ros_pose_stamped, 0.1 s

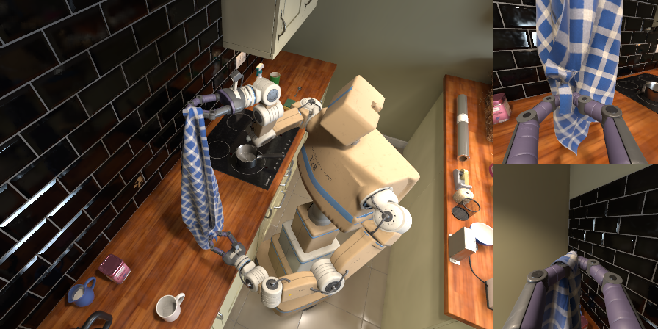R 559 -49 1714, 97 21 10, 21 -98 0, 0, tips 0 -4 146, 0 6 147. L 553 33 1164, 37 -93 -7, -93 -37 1, 0, tips 0 -1 143, 0 -17 144. Camera 625 515 2165, -24 -60 -77, -94 34 3
right_pose: {position: {x: 0.5590, y: -0.0492, z: 1.7144}, orientation: {x: -0.667, y: -0.071, z: -0.738, w: 0.077}}
right_gripper: {position: 0.0000}
right_thumb: {thumb_x: 0.0000, thumb_y: -0.0041, thumb_z: 0.1455}
right_index: {index_x: 0.0000, index_y: 0.0065, index_z: 0.1474}
left_pose: {position: {x: 0.5529, y: 0.0331, z: 1.1643}, orientation: {x: 0.605, y: -0.408, z: 0.564, w: 0.386}}
left_gripper: {position: 0.0000}
left_thumb: {thumb_x: 0.0000, thumb_y: -0.0010, thumb_z: 0.1434}
left_index: {index_x: 0.0000, index_y: -0.0173, index_z: 0.1443}

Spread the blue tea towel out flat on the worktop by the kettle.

right_pose: {position: {x: 0.5591, y: -0.0493, z: 1.7146}, orientation: {x: -0.667, y: -0.071, z: -0.738, w: 0.078}}
right_thumb: {thumb_x: 0.0000, thumb_y: 0.0201, thumb_z: 0.1305}
right_index: {index_x: 0.0000, index_y: -0.0318, index_z: 0.1203}
left_pose: {position: {x: 0.5539, y: 0.0337, z: 1.1584}, orientation: {x: 0.605, y: -0.408, z: 0.564, w: 0.386}}
left_thumb: {thumb_x: 0.0000, thumb_y: -0.0203, thumb_z: 0.1301}
left_index: {index_x: 0.0000, index_y: 0.0135, index_z: 0.1277}
